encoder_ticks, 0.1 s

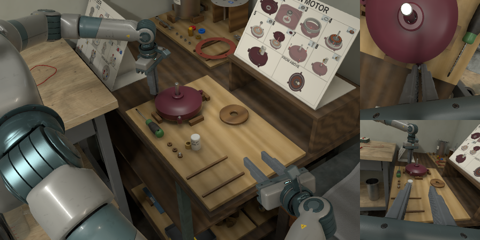R joints 23 57 -32 99 -49 55 -80, 563 -233 252, 20 95 -26, 98 -20 0, 40. L joints 54 54 -69 90 -110 81 -27, 598 407 79, 0 0 -100, -87 -49 0, 7. Torso joints 841. Base. Camera 50 -782 1055, 36 66 -66, 84 -54 -8
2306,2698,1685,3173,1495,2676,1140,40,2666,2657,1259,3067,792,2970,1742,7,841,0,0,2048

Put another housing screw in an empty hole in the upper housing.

2306,2698,1684,3173,1495,2676,1141,40,2660,2654,1257,3059,788,2961,1741,0,841,0,0,2048
